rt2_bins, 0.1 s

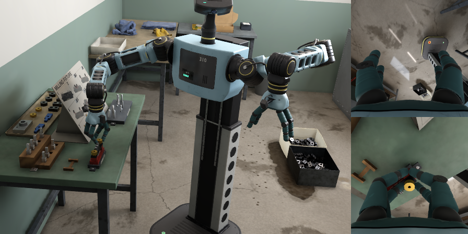R 487 -233 73, 0 -1 -100, -100 3 0, 0, tips 19 -9 128, 19 7 127, -19 18 131, -19 -18 130. L 329 473 318, 0 0 -100, 0 -100 0, 112, tips 19 66 131, 19 -66 131, -19 -66 131, -19 66 131. Base. Camera 1428 949 867, -71 -57 -41, -64 76 5

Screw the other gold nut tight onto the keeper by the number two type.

0 125 129 128 128 128 89 255 128 128 128 128 128 128 128 128 128 128 128 128 128 128 128 128 128 128 0 128 128 128 128 128 128 128 128 128 128 128 128 128 128 128
